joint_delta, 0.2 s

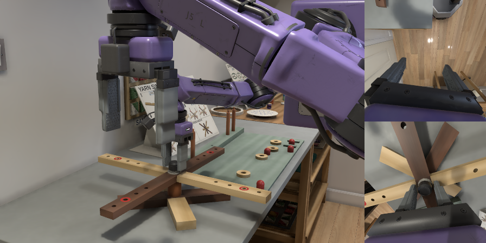R joints 51 10 111 89 -86 -124 -145, 445 32 117, 0 0 -100, 97 -23 0, 44. L joints 116 120 92 127 25 159 -164, 260 501 354, 0 0 -100, -98 21 0, 94. Torso joints 825. Base. Camera -24 935 490, 43 -87 -24, -90 -44 0

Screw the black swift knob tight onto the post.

R500499501499500499485460 L499499501499500500500500 B500500500
